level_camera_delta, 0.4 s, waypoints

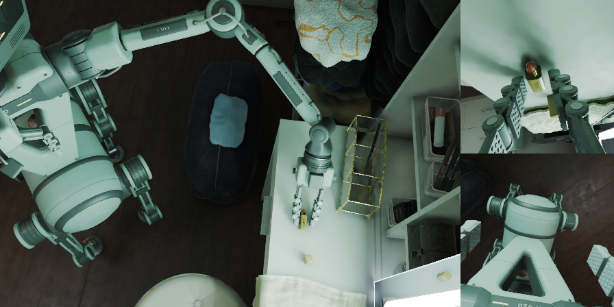R -377 707 275, 0 100 0, -84 0 -55, 116. L 196 1014 260, -8 76 -64, 99 1 -12, 29. Camera 1038, 1 92 40, 100 -1 0

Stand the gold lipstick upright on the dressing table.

L500497500500502498482
